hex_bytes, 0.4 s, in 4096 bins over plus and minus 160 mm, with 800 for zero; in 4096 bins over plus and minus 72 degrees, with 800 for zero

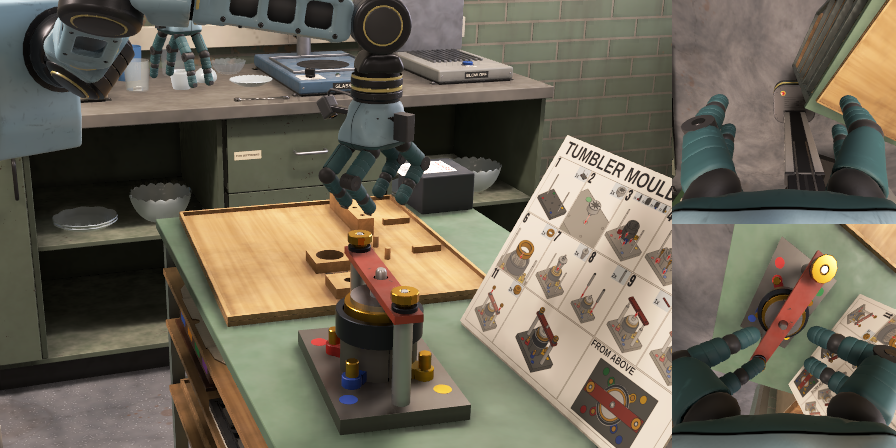R 48 355 1093, 0 100 0, 70 0 72, 42, tips 19 -29 113, 19 29 113, -19 29 113, -19 -29 113. L -295 329 1837, 0 100 0, 68 0 -73, 112, tips 19 66 131, 19 -66 131, -19 -66 131, -19 66 131. Base. Camera 576, 0 32 95, 100 -1 0

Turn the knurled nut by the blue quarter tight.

done
